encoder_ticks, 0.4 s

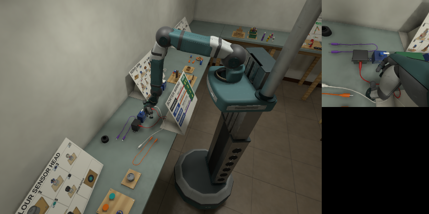R joints 16 73 104 -12 50, 494 -85 109, -4 49 -87, 46 -77 -45, 20, tips 17 23 106, 17 72 108, 6 44 74. Torso joints 943. Base. Camera 430 766 1043, -2 -72 -70, -100 3 0
2227,2877,3234,1911,2619,20,17,23,106,17,72,108,6,44,74,943,0,0,2048

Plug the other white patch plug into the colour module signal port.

2075,2940,3167,1812,2411,20,17,22,107,17,71,108,6,43,74,943,0,0,2048
